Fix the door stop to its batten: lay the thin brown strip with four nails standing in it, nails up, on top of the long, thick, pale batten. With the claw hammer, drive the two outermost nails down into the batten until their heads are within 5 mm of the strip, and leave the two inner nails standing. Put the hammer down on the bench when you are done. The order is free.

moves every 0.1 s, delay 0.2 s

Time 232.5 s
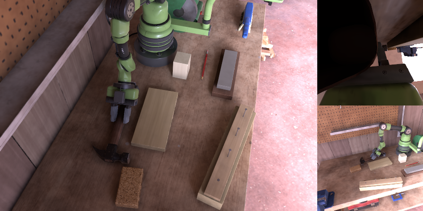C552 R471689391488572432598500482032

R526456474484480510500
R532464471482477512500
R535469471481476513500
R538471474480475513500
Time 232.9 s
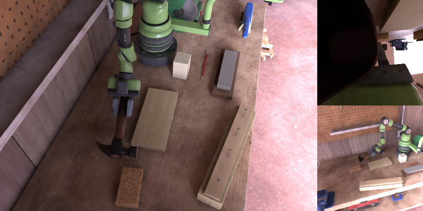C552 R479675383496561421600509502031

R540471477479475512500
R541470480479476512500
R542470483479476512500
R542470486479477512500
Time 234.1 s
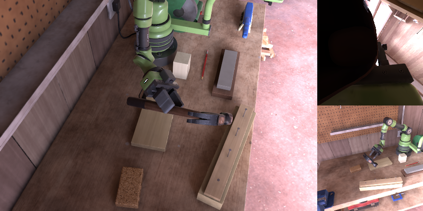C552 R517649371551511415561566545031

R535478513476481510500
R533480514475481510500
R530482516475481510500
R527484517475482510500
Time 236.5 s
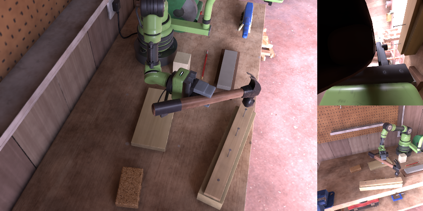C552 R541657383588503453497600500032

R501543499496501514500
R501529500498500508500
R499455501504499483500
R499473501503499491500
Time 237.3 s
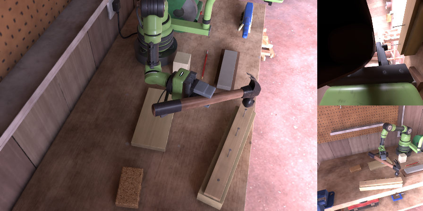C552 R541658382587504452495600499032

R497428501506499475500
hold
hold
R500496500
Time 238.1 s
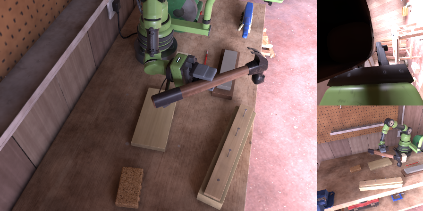C552 R541637383587487452518598505032

R501507500502502500500
R498458502506500483500
R500511500499501504500
R501546500496500514500
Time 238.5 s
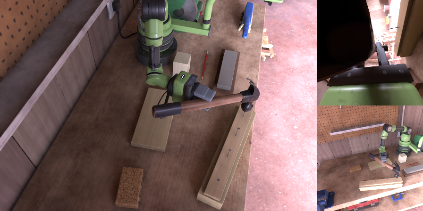C552 R541648383586497450506600504032

R500490501501500495500
R498453502504499482500
R500511500499500505500
R502546499496500515500
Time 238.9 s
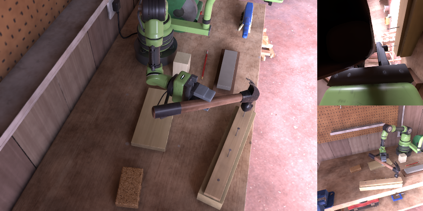C552 R541648383586497450506600504032

R500489500501500495500
R499452501504500482500
R500510500499501505500
R502546500496500514500
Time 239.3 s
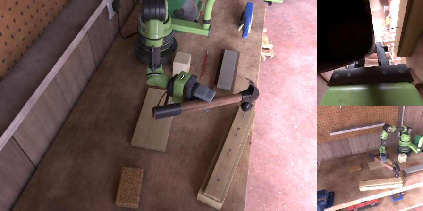C552 R541650382586499449503600504032

R500490501501500495500
R498454502504499482500
R500511500499500505500
R502546500496500515500
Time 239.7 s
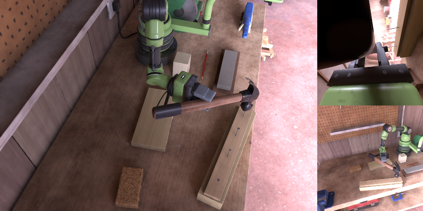C552 R541650382586499449503600504032

R500490500501500495500
R498453501504500482500
R500511500499500505500
R502546500496500515500
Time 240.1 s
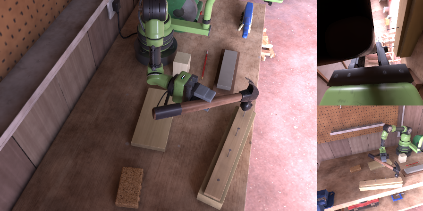C552 R541649383586497449505600504032

R500490500501500495500
R498453501504500482500
R500511500499500505500
R502546500497500515500
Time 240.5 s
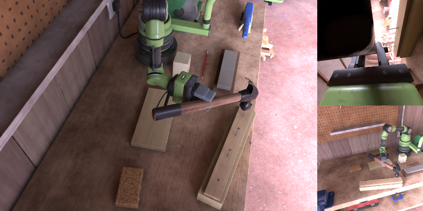C552 R541649382585498448505600504032

R500490500501500495500
R498454501504500483500
R500511500499500505500
R501545500496500515500
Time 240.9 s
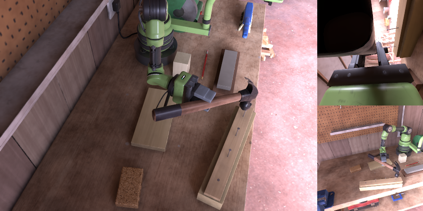C552 R541651382585499448503600504031

R500489501501500495500
R498453501504500482500
R500511500499500505500
R502546500496500514500
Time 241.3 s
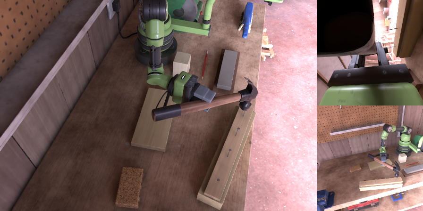C552 R541651382585500447503600504032

R500490500501500495500
R497424502506500472500
R496418501507499473500
R498450501
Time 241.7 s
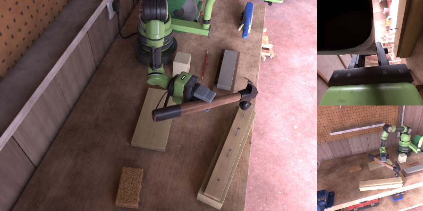C552 R541645382585494447510599505031

hold
hold
R500497500500501497500
hold
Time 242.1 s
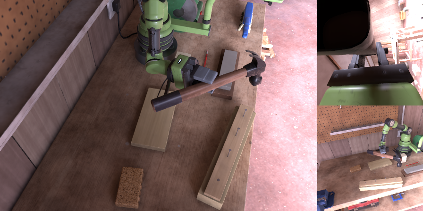C552 R541637382584488448519598508031

R500499500500500497500
R500499500500500497500
hold
hold
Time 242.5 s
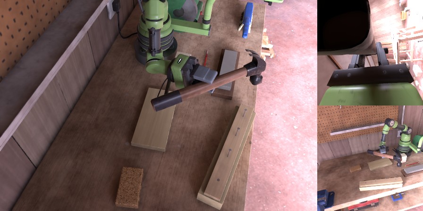C552 R541637383584487447520598507031

hold
R502499499502503501500
R505510498502505508500
R508563497497506527500
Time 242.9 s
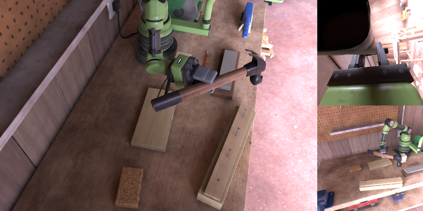C552 R541637382583488446519598508031

R508603498492504540500
R503545500497501516500
R498463502504499485500
R499483502502499494500
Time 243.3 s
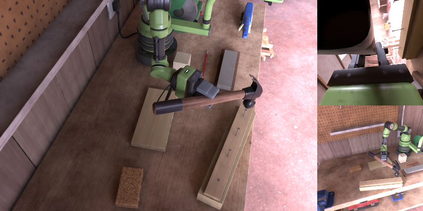C552 R543658381581509442491600503031

R502542500496499515500
R501521501498500506500
R498455502504499482500
R499482502502499495500
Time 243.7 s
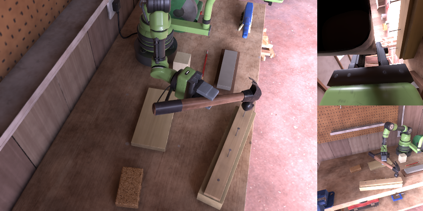C552 R543657382581508442493600504031

R502541500496499515500
R501520500498500506500
R498455501504499482500
R499482502502499495500
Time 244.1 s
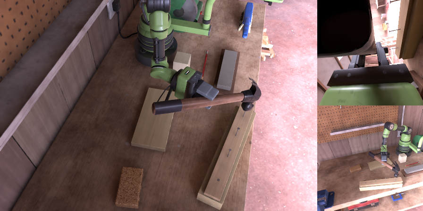C552 R543658381581509442491600502031

R502542500496500514500
R501521500498500506500
R497445501505499478500
R496418503508498472500
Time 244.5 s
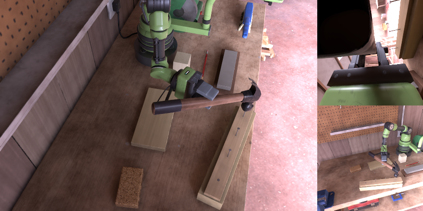C552 R543657382581508442493600504032

R497436501505498477500
hold
hold
R499496500500500497500
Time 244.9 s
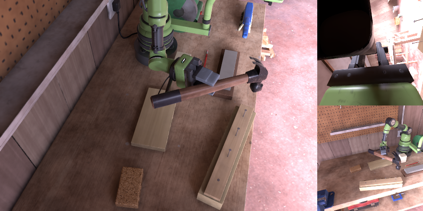C552 R542638382582494444514599510031

R500497500
hold
hold
R502497501498499499500
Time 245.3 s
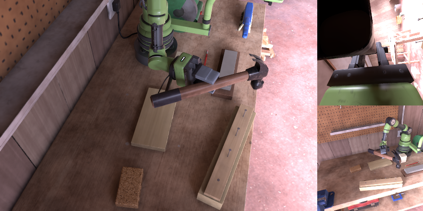C552 R542638382582493444515598510031

R504531501495498512500
R508593500489499534500
R506584501492500530500
R500495502501499497500
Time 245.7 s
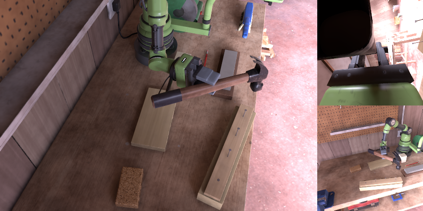C552 R543647382583502444501600504031

R498460503504499485500
R501520500498500508500
R503543501496500514500
R499481500502499492500
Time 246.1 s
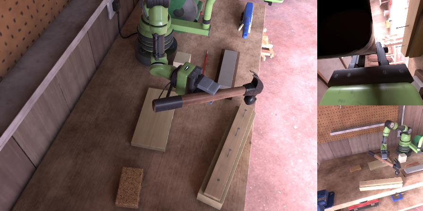C552 R543651382583505444496600503031

R498458502504498484500
R501520500498500510500
R503542501496500515500
R499480501502500493500
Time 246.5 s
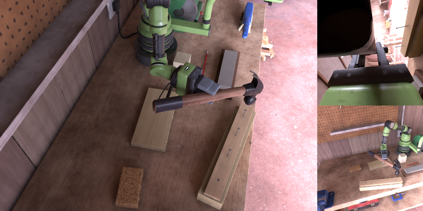C552 R543651382583505445496600503031

R498458502504499485500
R501519500498500509500
R503542501496500514500
R499480501502500491500
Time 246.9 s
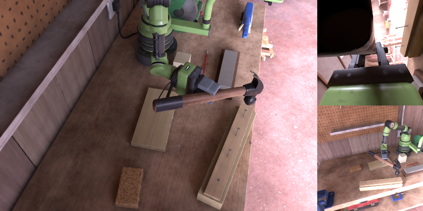C552 R543651382583506444495600503031

R498459502505499485500
R501520499498500509500
R503543500496499514500
R499480501502499491500
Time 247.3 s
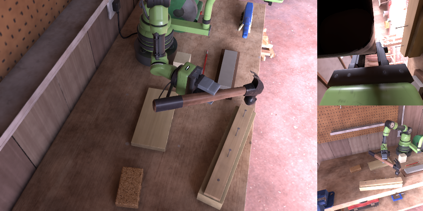C552 R543651382583506444495600504031

R498458502504499485500
R501519500498500509500
R503543501496500514500
R499480501502500491500
